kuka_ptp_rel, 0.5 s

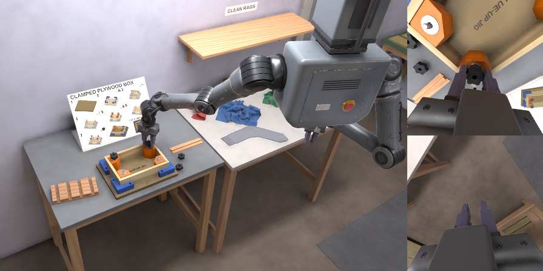R joints -32 12 -18 128 5 -94 30, 231 -181 228, 0 0 -100, -23 -97 0, 22. L joints 36 12 54 36 46 -59 56, 438 571 110, 0 0 -100, 51 86 0, 33. Torso joints 748. Base. Camera -1039 721 1420, 74 -21 -64, -21 -97 8

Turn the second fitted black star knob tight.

R: PTP_REL {A1 -0.01, A2 -0.02, A3 0.06, A4 -0.02, A5 0.00, A6 0.02, A7 -0.06}
L: PTP_REL {A1 -9.85, A2 1.16, A3 -11.93, A4 8.58, A5 -23.21, A6 -11.44, A7 -35.27}
L: GRIP(0.3)
